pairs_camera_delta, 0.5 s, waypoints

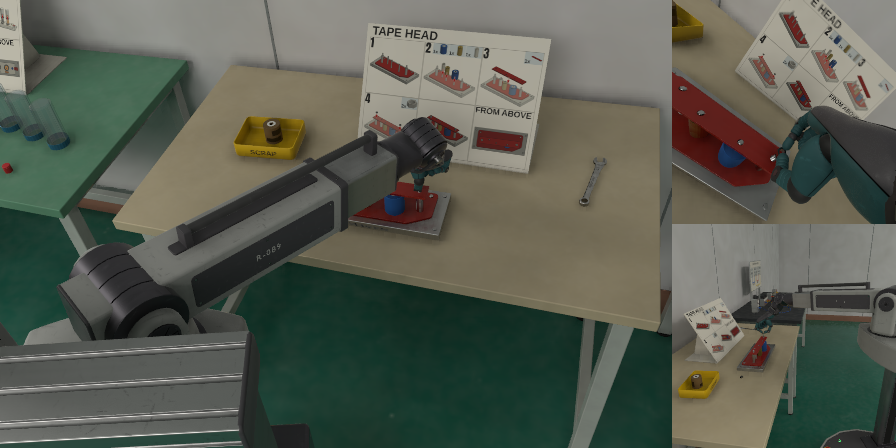R 181 -86 1403, 4 70 71, 30 -69 66, 0, tips 18 37 104, 19 57 104, 7 33 72, -8 29 65, -17 31 58. Base. Camera 1058, -10 -70 -71

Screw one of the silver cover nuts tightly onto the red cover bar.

position x=+1 y=+8 z=+7 rotation rx=+0.3 ry=-2.8 rz=+2.7 thumb thumb_x=+0 thumb_y=+3 thumb_z=-3 index index_x=+1 index_y=-4 index_z=-2 middle middle_x=+0 middle_y=+0 middle_z=+0 ring ring_x=+0 ring_y=+0 ring_z=-1 little little_x=+1 little_y=+0 little_z=+0
